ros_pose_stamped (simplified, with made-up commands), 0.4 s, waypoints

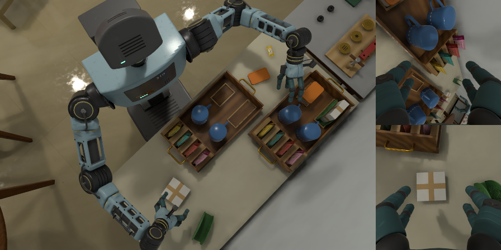R 537 -187 919, -16 42 -89, 94 34 -1, 94, tips 19 -55 131, 19 55 131, -19 55 131, -19 -55 131. L 398 461 994, 63 -32 -71, 67 -25 70, 94, tips 19 55 131, 19 -55 131, -19 -55 131, -19 55 131. Base. Camera 428 -36 2021, -13 7 -99, 53 84 -1
right_pose: {position: {x: 0.5371, y: -0.1871, z: 0.9192}, orientation: {x: -0.561, y: -0.795, z: -0.131, w: 0.191}}
right_gripper: {position: 0.0941}
right_thumb: {thumb_x: 0.0190, thumb_y: -0.0554, thumb_z: 0.1310}
right_index: {index_x: 0.0186, index_y: 0.0549, index_z: 0.1313}
right_middle: {middle_x: -0.0186, middle_y: 0.0553, middle_z: 0.1313}
right_ring: {ring_x: -0.0186, ring_y: -0.0552, ring_z: 0.1313}
left_pose: {position: {x: 0.3984, y: 0.4608, z: 0.9939}, orientation: {x: 0.767, y: 0.516, z: 0.188, w: 0.332}}
left_gripper: {position: 0.0944}
left_thumb: {thumb_x: 0.0188, thumb_y: 0.0552, thumb_z: 0.1312}
left_index: {index_x: 0.0186, index_y: -0.0554, index_z: 0.1314}
left_middle: {middle_x: -0.0186, middle_y: -0.0554, middle_z: 0.1314}
left_ring: {ring_x: -0.0186, ring_y: 0.0547, ring_z: 0.1313}
base: {forward: 0.0000, left: 0.0000, turn_left: 0.000}

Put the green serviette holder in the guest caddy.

right_pose: {position: {x: 0.5378, y: -0.1877, z: 0.9187}, orientation: {x: -0.561, y: -0.795, z: -0.130, w: 0.191}}
right_gripper: {position: 0.0943}
right_thumb: {thumb_x: 0.0189, thumb_y: -0.0555, thumb_z: 0.1310}
right_index: {index_x: 0.0186, index_y: 0.0555, index_z: 0.1312}
right_middle: {middle_x: -0.0186, middle_y: 0.0555, middle_z: 0.1312}
right_ring: {ring_x: -0.0186, ring_y: -0.0562, ring_z: 0.1311}
left_pose: {position: {x: 0.3991, y: 0.4601, z: 0.9940}, orientation: {x: 0.767, y: 0.516, z: 0.188, w: 0.332}}
left_thumb: {thumb_x: 0.0188, thumb_y: 0.0561, thumb_z: 0.1310}
left_index: {index_x: 0.0186, index_y: -0.0553, index_z: 0.1314}
left_middle: {middle_x: -0.0186, middle_y: -0.0556, middle_z: 0.1314}
left_ring: {ring_x: -0.0186, ring_y: 0.0550, ring_z: 0.1312}
base: {forward: 0.0913, left: -0.0580, turn_left: 0.132}
